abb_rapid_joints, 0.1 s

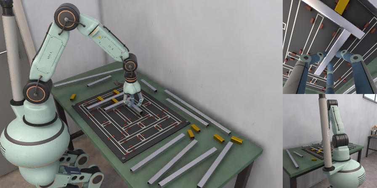R joints 28 16 114 8 40 -33, 366 -203 48, 1 0 -100, 100 0 1, 28, tips 0 -18 147, 20 14 147, -20 13 147. Torso joints 180. Base. Camera -239 -1112 844, 49 67 -56, 79 -61 -3
MoveAbsJ [28.0,16.3,113.8,7.9,40.1,-33.5], vmax, fine, tool0;
g_MoveTo 27.8;
Set_thumb [0.0,-17.9,147.1];
Set_index [19.5,13.7,147.0];
Set_middle [-20.2,13.0,146.7];
Set_torso [180.4];
Set_base [0.0,0.0,0.0];

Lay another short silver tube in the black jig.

MoveAbsJ [28.5,16.5,115.3,10.4,37.4,-37.0], vmax, fine, tool0;
g_MoveTo 12.9;
Set_thumb [0.0,-7.6,141.8];
Set_index [17.1,6.6,145.2];
Set_middle [-17.5,5.7,144.9];
Set_base [-0.2,0.0,0.0];
